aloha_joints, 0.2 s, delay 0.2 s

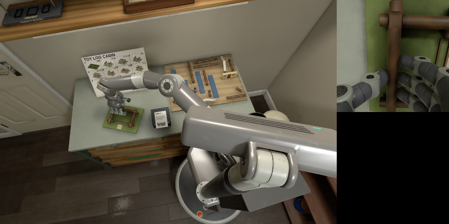R joints -22 74 50 55 -76 83 -110, 594 495 59, 0 0 -100, -87 49 0, 14, tips 0 -20 175, 30 17 177, 0 17 178, -30 18 178. Torso joints 783. Base. Camera -70 266 1137, 45 -6 -89, -27 -96 -7
[-0.381, 1.295, 0.879, 0.960, -1.328, 1.442, -1.925, 0.09, 0.000, -0.020, 0.175, 0.030, 0.017, 0.177, 0.000, 0.017, 0.178, -0.030, 0.018, 0.178, 0.783, 0.000, 0.000, 0.000]

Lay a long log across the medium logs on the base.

[-0.379, 1.296, 0.879, 0.963, -1.328, 1.439, -1.922, 0.08, 0.000, -0.020, 0.175, 0.030, 0.018, 0.177, 0.000, 0.018, 0.178, -0.030, 0.018, 0.177, 0.783, 0.000, 0.000, 0.000]
